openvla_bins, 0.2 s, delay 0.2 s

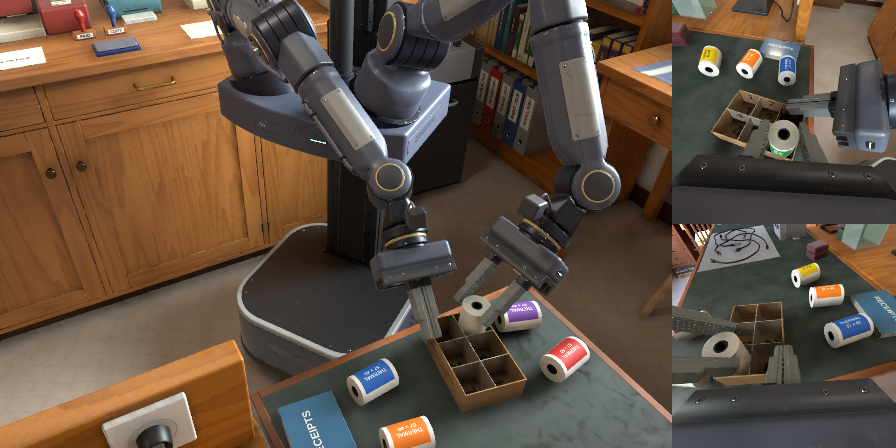R 134 151 801, 24 94 -26, -96 18 -23, 0. L 194 115 793, -65 75 9, -53 -54 66, 39. Camera 659, 1 -78 -63

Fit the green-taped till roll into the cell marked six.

128 128 128 128 128 128 0 129 131 130 128 128 128 81
